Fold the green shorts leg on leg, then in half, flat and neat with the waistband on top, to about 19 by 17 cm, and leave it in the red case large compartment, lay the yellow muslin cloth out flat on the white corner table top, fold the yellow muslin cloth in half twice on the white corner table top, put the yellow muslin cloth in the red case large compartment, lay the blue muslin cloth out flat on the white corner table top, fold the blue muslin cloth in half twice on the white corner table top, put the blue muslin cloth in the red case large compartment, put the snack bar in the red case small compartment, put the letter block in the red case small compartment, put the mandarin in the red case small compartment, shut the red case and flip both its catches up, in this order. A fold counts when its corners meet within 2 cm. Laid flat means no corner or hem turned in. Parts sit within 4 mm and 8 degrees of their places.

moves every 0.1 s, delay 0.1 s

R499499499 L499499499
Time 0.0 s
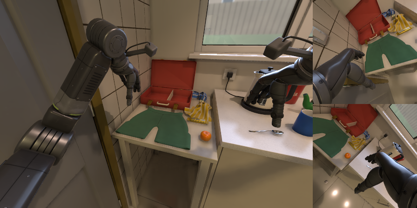C529 R576550331500600500511500599096t515488623i521606624m504606625r487607622l472604602e620555274 L480552364500600500489500401096t515512623i521394624m504394625r487393622l472396602e432562314 E506521

R499495498e501496498 L499495498
R499487497501500500500e502484492 L499487497501500500500e502490497
R499478497e503471488 L499477497e505482495
R499471497e501466488 L499471497e509478494
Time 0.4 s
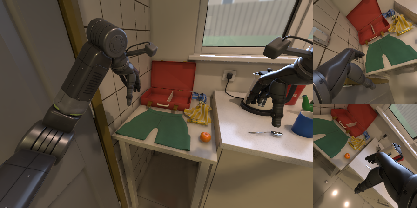C528 R576547331500600501511499599096t515488623i521606624m504606625r487607622l472604602e621550271 L480549365500600501489501401096t515512623i521394624m504394625r487393622l472396602e433559313 E506521

R499471498e499467491 L499472498e510477494
R499473500e498469492 L499474499e509477494
R499477501e499472492 L499477501e507479494
R499480500e500474493 L499480501e507481495
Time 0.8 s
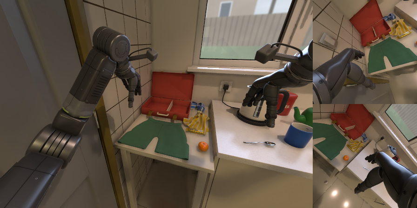C526 R577545330500600501511499599096t515488623i521606624m504606625r487607622l472604602e621547266 L481547364500600501488501401096t515512623i521394624m504394625r487393622l472396602e437560310 E506521

R500483500e500477494 L499483500e507484495
R500487500500500500500e501480493 L500488500500500500500e506489495
R499494500e501488496 L500495500e506497497
R499499500
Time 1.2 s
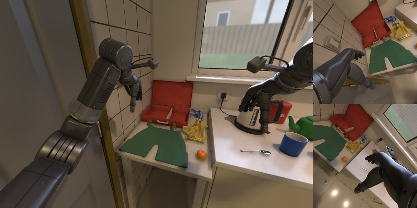C523 R577549336500600500510500599096t515488623i521606624m504606625r487607622l472604602e621548270 L480552369500600500489500401096t515512623i521394624m504394625r487393622l472396602e439563313 E506521

hold
hold
R498497498500500500500
hold
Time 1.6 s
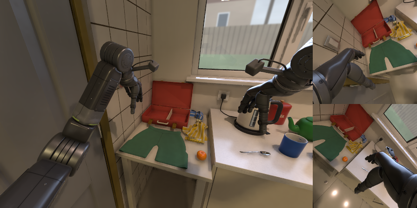C523 R577551337500600500510500599096t515488623i521606624m504606625r487607622l472604602e621549271 L480553370500600500490500401096t515512623i521394624m504394625r487393622l472396602e439565314 E506521

hold
R497500499500500501500
R494501499499499503500
R490503499499498506500e501501499
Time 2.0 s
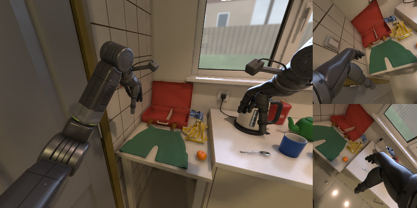C523 R575551337497600499510501600096t515488623i521606624m504606625r487607622l472604602e621550271 L480553370500600500490500401096t515512623i521394624m504394625r487393622l472396602e440565314 E506521

R487504499498497508500e502502498
R484505498498497510500e502502498
R480505498497497513500e502503498
R477505497496497515500e502503498
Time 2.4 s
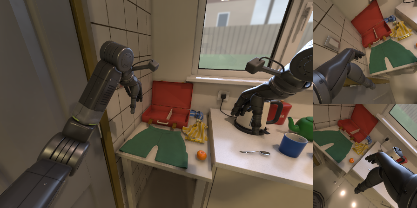C523 R569553337484599496506505600096t515488623i521606624m504606625r487607622l472604602e622550270 L480553370500600500490500401096t515512623i521394624m504394625r487393622l472396602e439565314 E506521

R474505495495497518500e503504497
R471504494493497521500e503504497
R469501493492498524500e503505497
R468497492491499526500e503506497 L499498499
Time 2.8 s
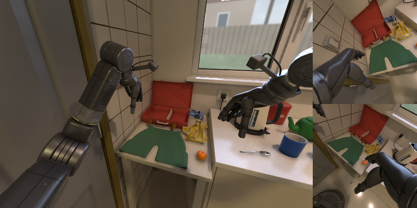C523 R557555334458590486499515599096t515488623i521606624m504606625r487607622l472604602e623551269 L480553370500600500490500401096t515512623i521394624m504394625r487393622l472396602e440565314 E506521

R468494490489500528500e503507497
R468490490487501531500e504506495
R470485491484503534500e505507494
R473479494482504536500e504507495
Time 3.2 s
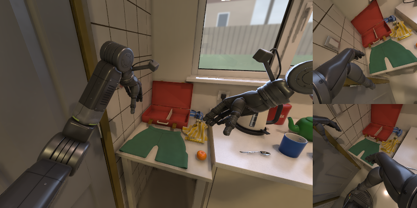C523 R543550330425561473490530595096t515488623i521606624m504606625r487607622l472604602e625554267 L480553370500600500490500401096t515512623i521394624m504394625r487393622l472396602e439565314 E506521

R478474497480506537500e504508495
R484468501477507539500e505508493
R492465506474509540500e505508493
R500462512470511542500e505509493
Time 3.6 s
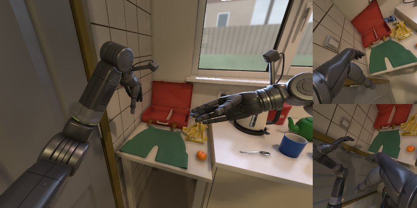C523 R536537331405505471477551583096t515488623i521606624m504606625r487607622l472604602e627557265 L480553370500600500490500401096t515512623i521394624m504394625r487393622l472396602e439565314 E506521

R509462519467512543500e504508494
R518464526464512544500e505508492
R527467531461512546500e504507493
R535474535456511548500e504508493
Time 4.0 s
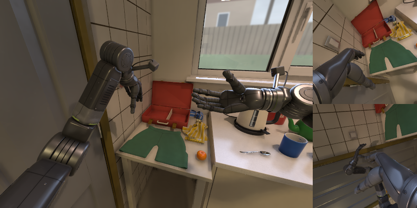C523 R543520342419441501452566559096t515488623i521606624m504606625r487607622l472604602e629560262 L480553370500600500490500401096t515512623i521394624m504394625r487393622l472396602e439565314 E506521

R541482537452510549500e504507493
R544493537450507551500e504506493
R544503535448505554500e503507494
R541515531447502556500
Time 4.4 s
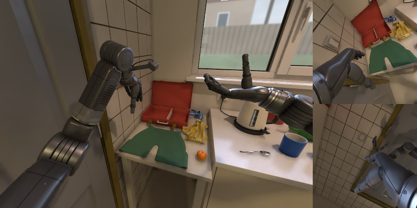C523 R566516362483427567410539520096t515488623i521606624m504606625r487607622l472604602e630562259 L480552370500600500490500401096t515512623i521394624m504394625r487393622l472396602e439564314 E506521

R534526524447500557500
R526535517448499557500
R517541509450499555500
R508545501452499554500
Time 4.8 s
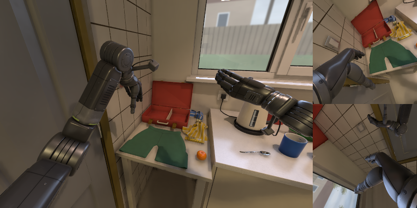C523 R577531370515484597403481512096t515488623i521606624m504606625r487607622l472604602e631564256 L480553370500600500490500401096t515512623i521394624m504394625r487393622l472396602e439565314 E506521

R501546494453500552500
R496546488454502550500e501503497
R492545482455504546500e501500497
R489544476454506543500
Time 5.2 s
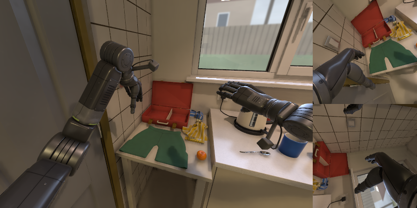C523 R576554366503554584434438543096t515488623i521606624m504606625r487607622l472604602e632566254 L480553370500600500490500401096t515512623i521394624m504394625r487393622l472396602e439565314 E506521

R489539472455508539500
R492532471458510531500
R497524473464511521500e499501502
R503517476470511513500e498501504
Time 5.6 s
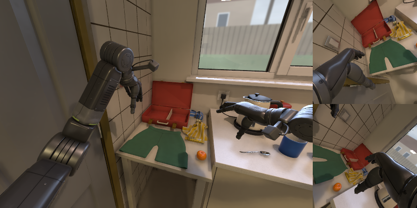C523 R572569353478588542470453583096t515488623i521606624m504606625r487607622l472604602e633567253 L480553370500600500490500401096t515512623i521394624m504394625r487393622l472396602e439565314 E506521

R508511481476510505500e498500505
R514506485481509500500e497498507
R517502488484508496500e498497506
R520499490488507493500e497497507
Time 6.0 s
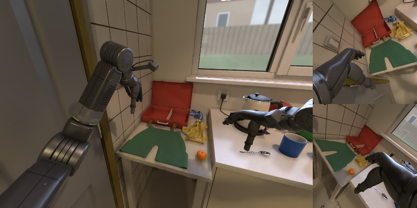C523 R578573346479596518483479596096t515488623i521606624m504606625r487607622l472604602e632566255 L480553370500600500490500401096t515512623i521394624m504394625r487393622l472396602e439565314 E506521

R521497492490506492500e497497507
R520495494492505492500e496497508
R519495494493504492500e496497508
R517495495494504492500e497497506
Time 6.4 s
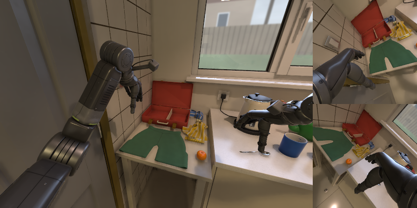C523 R587572343491599507489492599096t515488623i521606624m504606625r487607622l472604602e631565258 L480553370500600500489500401096t515512623i521394624m504394625r487393622l472396602e439564314 E506521

R515495495495503493500e497498506
R511495495496503495500e497498506
R509496496497502496500
R506497497498502497500
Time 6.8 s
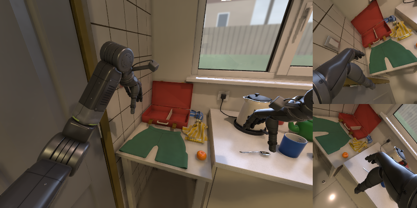C523 R593571341498600501493499600096t515488623i521606624m504606625r487607622l472604602e630564259 L480553370500600500490500401096t515512623i521394624m504394625r487393622l472396602e439565314 E506521

R503497497
R500498498
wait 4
R497497498
hold
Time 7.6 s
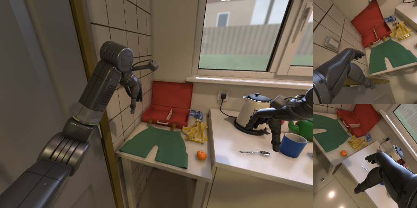C523 R594571341500600500493500600096t515488623i521606624m504606625r487607622l472604602e630564259 L480553370500600500490500401096t515512623i521394624m504394625r487393622l472396602e439565314 E506521

hold
hold
L503503497t500498501i500502501m500503500r500503500l500502501e498500500
L509508495500499500500t500492501i500508501m500508500r500509500l500506503e495499500
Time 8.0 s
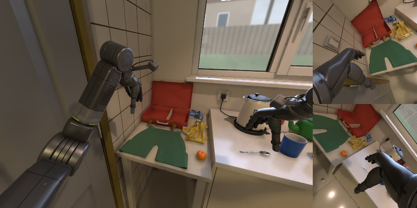C523 R593571340500600500493500600096t515488623i521606624m504606625r487607622l472604602e630564259 L481553370500600500489500401096t515511623i521395624m504395625r487394622l472396603e439565314 E506521

L514513492500498500500t500489501i500511501m500512500r500512500l500508504e492501499
L518516490500497499500t500488500i500512500m500512500r500512500e493502499
L522520489500497499500t500488500i500511500m500512500r500512500l501505502e494502499
L524522488499497500500t500488500i500511500m500512500r500512500l501508503e498499500
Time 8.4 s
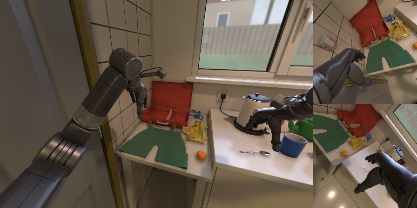C523 R593571340500600500493500600096t515488623i521606624m504606625r487607622l472604602e630564259 L488560367500600500493500400071t515497624i521410625m504410625r488410622l472405607e436565313 E506521

L524522488499496500500t500487500i500512500m500512500r500512500l500512502e498497500
L525522488500496500500t500494500i500501500m500501500r500505500e500496500
L524522488500497499500t501481498i500508499m500503499r500504500l500508500e500496500
L525522487500497499500t500499500i500504500m500504500r500503500l500503500e504493501
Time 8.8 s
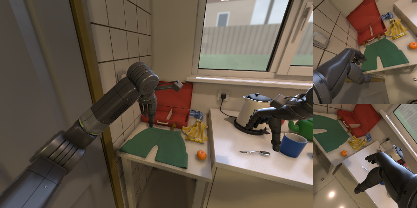C523 R593570340500600500493500600096t515488623i521606624m504606625r487607622l472604602e630563259 L499569362500600500498500400048t515482624i521419625m504418625r488420622l472418609e436564313 E506521

L524522488500497500500t500494500i500506500m500504500l500503500e505492501
L525522488500497500500t499505500i500500501m500503500e510496501
L525521488500497499500t500503500i500499500e515503501
L525523487500497499500m500501500e516503501
